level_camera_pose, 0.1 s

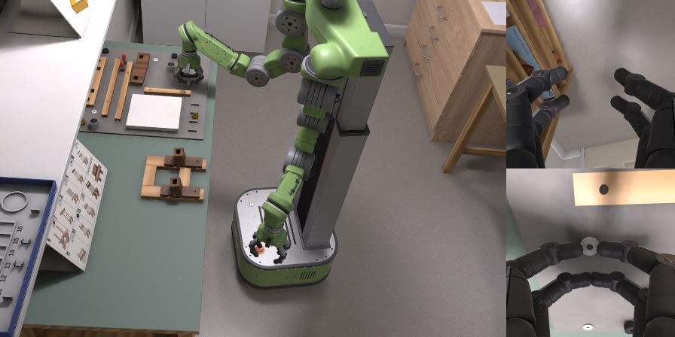R -118 1552 1803, 0 100 5, -100 0 -1, 13, tips 19 -15 131, 18 14 131, -18 6 130, -18 -6 130. L 202 1539 969, 1 100 0, 94 -1 -33, 50, tips 18 33 146, 18 -33 147, -18 -33 147, -18 33 147. Base. Camera 1579, 7 76 65, 100 -10 0
R470888701500600505400500499013t500500500i500500500m500500500r500500500 L550885492501600500594499467050t500500500i500500500m500500500r500500500 B500500500

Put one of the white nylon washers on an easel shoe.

R471883696500600505400500492000t500504498i500495497m500496498r500504498 Lt500501500i500499500m500499500
